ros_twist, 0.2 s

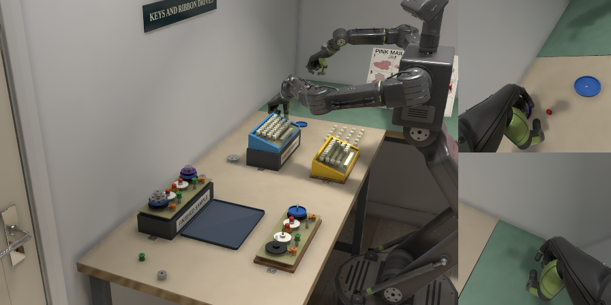R 523 -460 998, 0 0 -100, 94 -33 0, 9, tips 17 30 106, 18 65 108, 6 43 74, -10 40 66, -22 39 59. L 588 -124 874, -1 1 -100, -82 57 1, 14, tips 17 -26 107, 17 -67 108, 6 -43 74, -10 -40 66, -21 -39 60. Base. Camera -46 1935 1687, 36 -84 -41, -92 -39 0

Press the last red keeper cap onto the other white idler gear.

right_twist: {linear: {x: 0.000, y: 0.000, z: 0.000}, angular: {x: 0.00, y: 0.00, z: 0.00}}
right_gripper: {position: 0.009}
right_thumb: {thumb_x: 0.000, thumb_y: 0.000, thumb_z: 0.000}
right_index: {index_x: 0.000, index_y: 0.000, index_z: 0.000}
right_middle: {middle_x: 0.000, middle_y: 0.000, middle_z: 0.000}
right_ring: {ring_x: 0.000, ring_y: 0.000, ring_z: 0.000}
right_little: {little_x: 0.000, little_y: 0.000, little_z: 0.000}
left_twist: {linear: {x: 0.017, y: -0.042, z: -0.079}, angular: {x: -0.01, y: 0.00, z: -0.01}}
left_gripper: {position: 0.014}
left_thumb: {thumb_x: 0.000, thumb_y: 0.000, thumb_z: 0.000}
left_index: {index_x: 0.000, index_y: 0.000, index_z: 0.000}
left_middle: {middle_x: 0.000, middle_y: 0.000, middle_z: 0.000}
left_ring: {ring_x: 0.000, ring_y: 0.000, ring_z: 0.000}
left_little: {little_x: 0.000, little_y: 0.000, little_z: 0.000}
cmd_vel: {linear: {x: 0.000, y: 0.000}, angular: {z: 0.00}}
